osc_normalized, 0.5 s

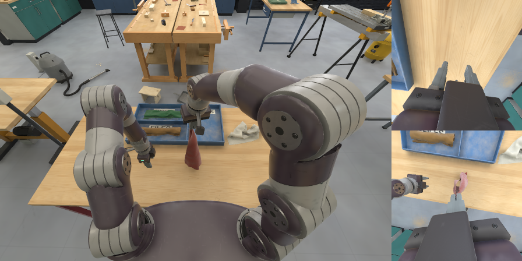R 414 11 1216, 21 13 -97, 31 -95 -6, 2. L 396 245 933, 0 0 -100, -100 0 0, 43. Base. Head 0 52. Camera 17 -3 1689, 61 0 -79, 0 -100 0

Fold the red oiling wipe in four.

[-0.002, -0.005, -0.002, 0.004, 0.000, 0.000, 1.00, -0.001, -0.004, 0.002, 0.000, 0.000, 0.000, 0.09, -0.124, -0.267, -0.042, 0.000, 0.000]
